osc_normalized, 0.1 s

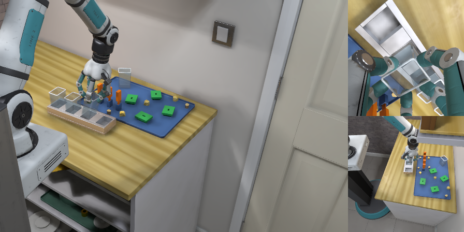R 529 40 120, -12 18 -98, 10 98 17, 40, tips 0 -30 147, 35 -11 146, 16 23 146, -16 22 146, -32 -10 146. Base. Camera -540 -639 894, 79 26 -56, 36 -93 8

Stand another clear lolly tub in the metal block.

[-0.003, 0.006, -0.015, -0.015, -0.004, 0.000, 0.68, 0.000, 0.000, 0.000, 0.000, 0.000, 0.000, 0.000, 0.000, 0.000, 0.000, 0.000, 0.000, 0.000, 0.000, 0.000, 0.000, 0.000, 0.000]
